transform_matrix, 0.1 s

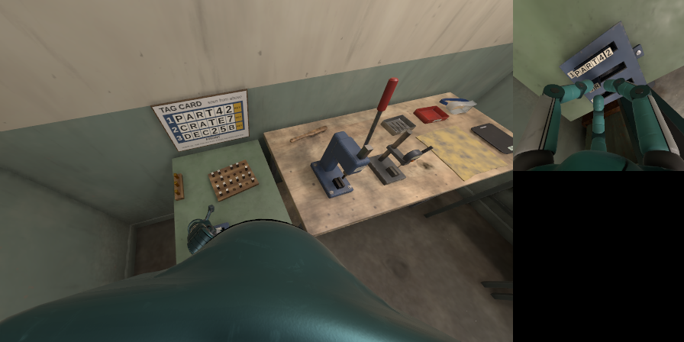R 220 217 78, 3 -3 -100, -63 -78 1, 20, tips 0 -18 152, 16 9 153, -16 9 152. Base. Camera 99 9 823, 53 7 -84, 12 -99 0
matrix: 0.777 -0.629 0.027 0.220 -0.629 -0.777 -0.031 0.217 0.041 0.007 -0.999 0.078; gripper: 0.020; thumb: 0.000 -0.018 0.152; index: 0.016 0.009 0.153; middle: -0.016 0.009 0.152
base: 0.000 0.000 0.000

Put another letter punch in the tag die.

matrix: 0.685 -0.728 0.023 0.254 -0.727 -0.686 -0.039 0.203 0.044 0.010 -0.999 0.091; middle: -0.015 0.009 0.152
